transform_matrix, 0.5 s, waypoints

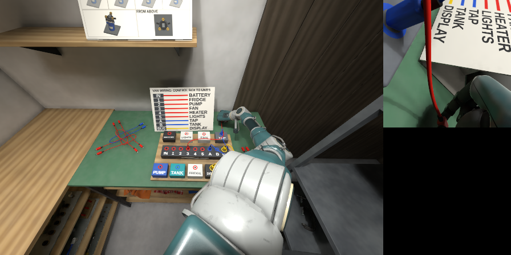R 308 -731 830, 18 -48 -86, 94 35 0, 0, tips 14 36 123, 17 56 125, 6 43 72, -10 40 63, -21 40 57. Base. Head -54 49. Camera 97 -70 1520, 39 -52 -76, -80 -59 0
matrix: -0.302 0.936 0.182 0.308 0.802 0.353 -0.482 -0.731 -0.516 0.001 -0.857 0.830; gripper: 0.000; thumb: 0.014 0.036 0.123; index: 0.017 0.056 0.125; middle: 0.006 0.043 0.072; ring: -0.010 0.040 0.063; little: -0.021 0.040 0.057
base: 0.000 0.000 0.000
head: -0.935 0.856

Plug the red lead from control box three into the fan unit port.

matrix: -0.309 0.933 0.187 0.307 0.799 0.361 -0.481 -0.729 -0.516 0.001 -0.856 0.850; thumb: 0.019 0.063 0.113; index: 0.021 0.031 0.112; middle: 0.006 0.044 0.065; ring: -0.010 0.041 0.058; little: -0.021 0.040 0.053
